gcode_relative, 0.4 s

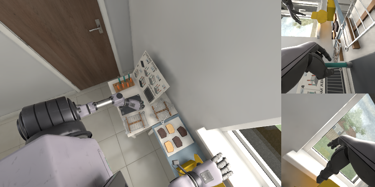R 427 -211 1128, 62 -24 -74, 75 -7 65, 96, tips 15 -12 123, 26 105 124, 5 106 125, -16 106 122, -40 102 103. L 378 290 873, 80 2 -61, -20 95 -23, 15, tips 15 -25 124, 22 -66 126, 5 -44 67, -11 -41 59, -27 -39 54. Base. Head 55 65. Camera 195 50 1722, 24 35 -90, 82 -57 0

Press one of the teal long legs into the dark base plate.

T2 G91 G1 X-2.8 Y-0.5 Z0.9 A0.0 B0.0 C0.0 S18.9
T2 M100 (thumb) -0.5 -1.6 0.1
T2 M100 (middle) 0.0 1.4 4.5
T2 M100 (ring) 0.4 -0.2 4.0
T2 M100 (little) -0.6 -0.5 3.3
